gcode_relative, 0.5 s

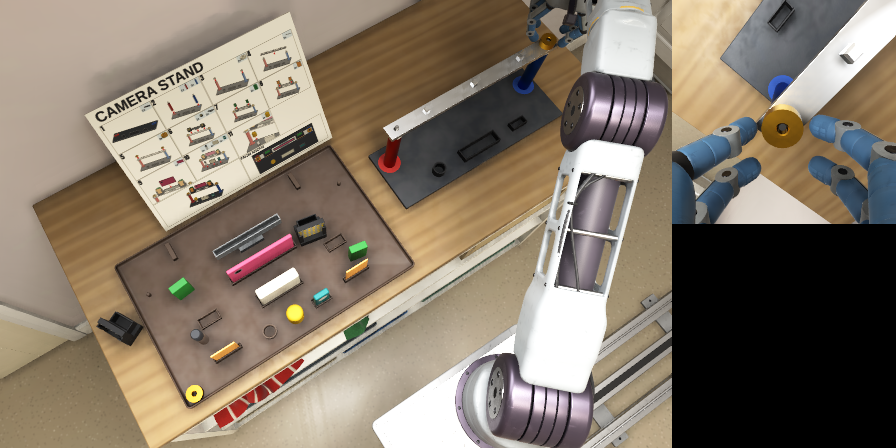R 817 -513 178, 0 0 -100, 73 68 1, 39, tips 18 -28 147, 18 28 147, -18 28 147, -18 -27 147. Camera 418 272 1097, 29 -19 -94, -54 -84 0

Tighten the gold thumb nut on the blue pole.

G91 G1 X3.9 Y16.7 Z-1.5 A-0.5 B-0.2 C55.9 S39.0
